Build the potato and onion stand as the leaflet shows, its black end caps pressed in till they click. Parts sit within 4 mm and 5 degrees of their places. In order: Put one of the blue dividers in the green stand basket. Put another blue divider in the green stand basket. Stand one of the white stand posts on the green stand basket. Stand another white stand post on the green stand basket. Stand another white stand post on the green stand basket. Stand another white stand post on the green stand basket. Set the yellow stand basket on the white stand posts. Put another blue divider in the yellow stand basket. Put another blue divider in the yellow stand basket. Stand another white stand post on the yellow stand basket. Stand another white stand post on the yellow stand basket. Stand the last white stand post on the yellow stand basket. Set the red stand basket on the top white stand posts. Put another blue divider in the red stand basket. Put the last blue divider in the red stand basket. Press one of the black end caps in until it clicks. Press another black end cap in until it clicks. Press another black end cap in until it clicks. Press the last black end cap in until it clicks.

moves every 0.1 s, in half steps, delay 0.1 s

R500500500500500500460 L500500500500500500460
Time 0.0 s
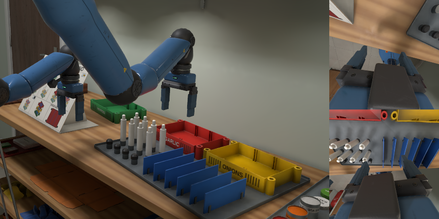C515 R516577538500600500578500437094e477542472 L418598577499600500578501437094e377561512

R493504498502500499460 L513498494502502499460
R482512495502502499460 L535496488502502499460
R471526491503506497500 L561496479503504497460
R458536489506506495500 L588494470506506495460
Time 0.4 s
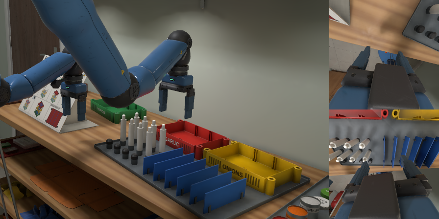C515 R512580537501600501576500435080e474545470 L426598574500600502576501435063e379561512

R451542487508506493460 L603494466506508492465
R450542485508508493462 L607492465506508492500
R450542485508508493500 L607492465506508492500
R448542487506508495500 L607492465506508492500
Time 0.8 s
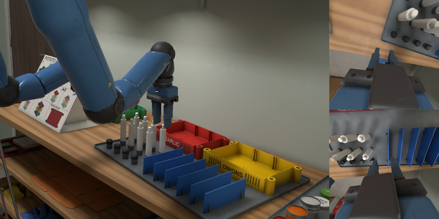C515 R501589534507600507573500431027e465554461 L449596567506600507572500431028e388559512

R457536487505506496500 L591494471505506493500
R468528491505504496500 L568496478503504495500
R480516496 L539496487
R493506498502502499500 L514498495
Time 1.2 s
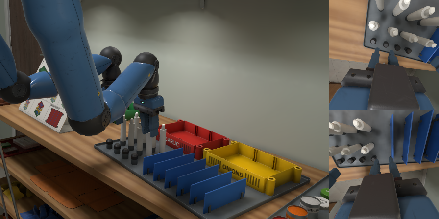C515 R494595532510599510570500429027e459558455 L465596561509599509570500429028e395556512

hold
L498500501502502499500
hold
hold
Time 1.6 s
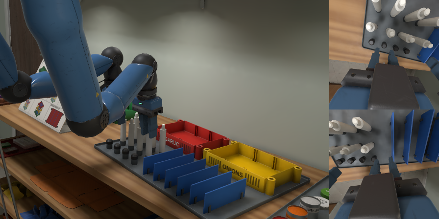C515 R494596532510599510570500428027e459558454 L465596562510599510569500428028e395556512

B500497499
B498488496
B496475492
B495465488
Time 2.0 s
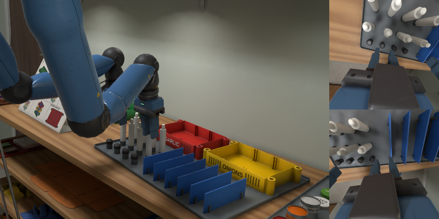C515 R498596528511599509569499427027e463558449 L469596558511599509569499427028e400556507

L509496489 B494458485
B493454484
B493453484
B494456486
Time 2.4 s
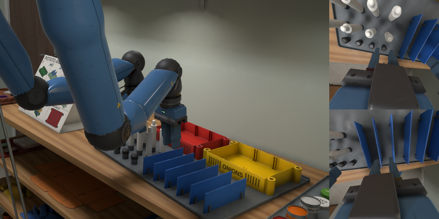C515 R517596506511599509565500424027e477558431 L490595537510599509565500424028e417556492

B495463488
B496472490
B497483493
hold
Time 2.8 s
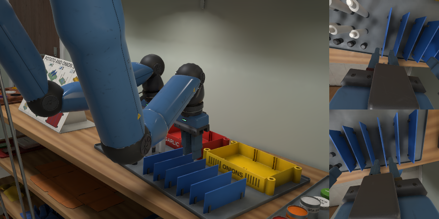C515 R528596492511599509563500422027e485558419 L502595524511599509563501422028e427556482

hold
hold
L497500503
hold
